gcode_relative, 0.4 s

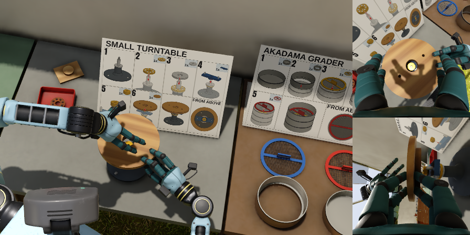R 477 31 147, 22 97 11, 3 11 -99, 5, tips 19 -11 131, 19 10 130, -19 10 130, -19 -10 130. L 486 121 220, 57 -27 -77, -43 -90 0, 112, tips 19 66 131, 19 -66 131, -19 -66 131, -19 66 131. Base. Camera -275 -353 1717, 50 21 -84, 50 -87 8

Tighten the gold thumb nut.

T1 G91 G1 X-0.4 Y-0.1 Z0.4 A0.0 B0.4 C0.0 S0.0
